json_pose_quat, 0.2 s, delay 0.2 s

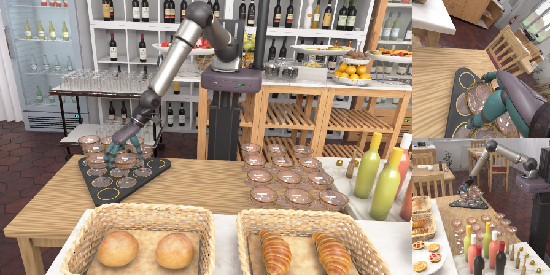R 599 -290 119, -1 -2 -100, 71 -70 0, 96, tips 15 -12 123, 24 106 124, 6 107 126, -10 40 66, -21 39 60. Base. Camera 1530 151 639, -91 -14 -39, -17 98 4
{"arm": {"position": [0.599, -0.290, 0.119], "rotation": [0.005, 0.922, 0.387, -0.009], "gripper": 0.096, "thumb": [0.015, -0.012, 0.123], "index": [0.024, 0.106, 0.124], "middle": [0.006, 0.107, 0.126], "ring": [-0.010, 0.040, 0.066], "little": [-0.021, 0.039, 0.060]}, "base": [0.000, 0.000, 0.000]}

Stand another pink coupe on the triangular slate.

{"arm": {"position": [0.589, -0.254, 0.160], "rotation": [0.006, 0.907, 0.422, -0.009], "thumb": [0.015, -0.013, 0.122], "index": [0.024, 0.106, 0.125], "ring": [-0.010, 0.040, 0.065], "little": [-0.021, 0.039, 0.059]}}
